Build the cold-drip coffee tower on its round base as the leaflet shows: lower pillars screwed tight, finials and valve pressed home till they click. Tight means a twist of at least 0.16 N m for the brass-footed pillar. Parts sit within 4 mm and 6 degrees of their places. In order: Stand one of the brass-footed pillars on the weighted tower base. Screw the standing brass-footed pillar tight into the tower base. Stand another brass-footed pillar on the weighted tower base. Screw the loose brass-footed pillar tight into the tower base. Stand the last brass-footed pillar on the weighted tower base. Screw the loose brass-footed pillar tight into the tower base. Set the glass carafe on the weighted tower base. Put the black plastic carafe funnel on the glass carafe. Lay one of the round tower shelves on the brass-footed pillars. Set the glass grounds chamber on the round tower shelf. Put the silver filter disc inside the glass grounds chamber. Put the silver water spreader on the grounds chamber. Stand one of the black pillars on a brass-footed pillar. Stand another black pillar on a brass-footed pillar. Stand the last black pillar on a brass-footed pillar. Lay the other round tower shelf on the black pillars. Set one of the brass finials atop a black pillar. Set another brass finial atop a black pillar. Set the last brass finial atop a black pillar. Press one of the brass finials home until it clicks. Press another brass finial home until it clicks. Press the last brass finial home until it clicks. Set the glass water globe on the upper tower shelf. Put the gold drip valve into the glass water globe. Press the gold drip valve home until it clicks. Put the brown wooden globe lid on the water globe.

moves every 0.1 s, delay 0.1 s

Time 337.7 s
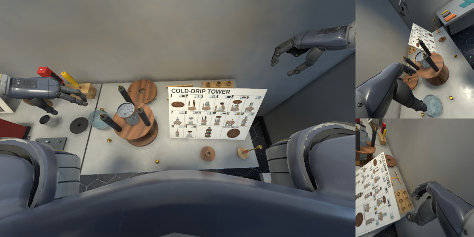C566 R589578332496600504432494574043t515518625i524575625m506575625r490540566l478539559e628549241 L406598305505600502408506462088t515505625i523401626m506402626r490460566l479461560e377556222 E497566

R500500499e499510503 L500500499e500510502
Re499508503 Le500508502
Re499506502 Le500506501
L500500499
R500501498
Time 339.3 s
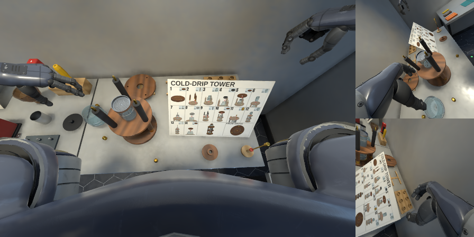C566 R589567332496600504432494574043t515518625i524575625m506575625r490540566l478539559e627542242 L410592311505600502408505461088t515504625i523399626m506402626r490460566l479461559e375552228 E497566

L527528538500501501500t500499500m500501500r501500500l501500500e493508542
L530531541500501501500t500494501i500503501m500503500r500500498l500500498e496507547
L531533543t500502500i500501500m500499500r499500500l501500500e499509551
L531534543500500501500t500503499r500500501l500500501e504514552
L531533543i500498499e508515552
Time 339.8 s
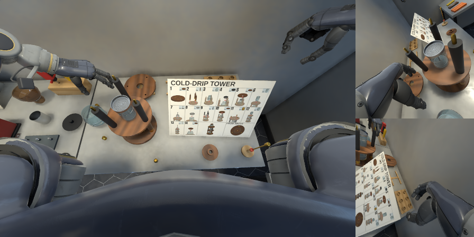C566 R589567332496600504432494574043t515518625i524575625m506575625r490540566l478539559e627542242 L425608334503600500407503463086t515503625i523402626m506402626r490460566l479461559e374556254 E497566

L531533542501501501500i500499499e513514553
L531534542501501501500e517515551
L531534543e522518550
L530535543501500501500e527519549
L530536542e531519546
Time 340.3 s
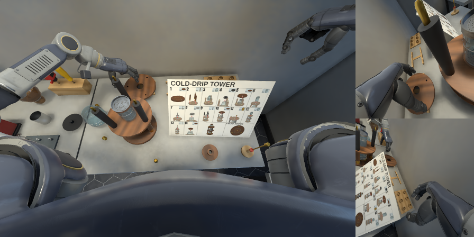C566 R589567332496600504432494574043t515518625i524575625m506575625r490540566l478539559e627542242 L441626355502600500407502464089t515505624i523401625m507401626r490460566l479461560e381564277 E497566

L529536541501500501500
L527536539501501501500
L523533534501501501500
L518529526
L511524516
